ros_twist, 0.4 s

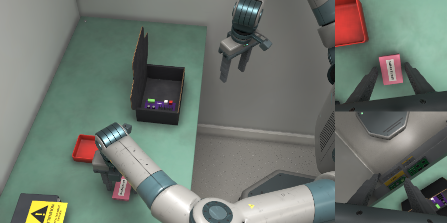R 431 -149 146, 3 -6 -100, 67 75 -3, 70. L 698 281 15, 0 0 -100, -100 -10 0, 70. Base. Camera 449 742 1029, 14 -60 -79, -97 -22 0

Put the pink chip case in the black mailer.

right_twist: {linear: {x: 0.000, y: 0.000, z: 0.000}, angular: {x: 0.00, y: 0.00, z: 0.00}}
right_gripper: {position: 0.070}
left_twist: {linear: {x: 0.000, y: 0.000, z: 0.000}, angular: {x: -0.01, y: 0.00, z: 0.00}}
left_gripper: {position: 0.045}
cmd_vel: {linear: {x: 0.000, y: 0.000}, angular: {z: 0.000}}
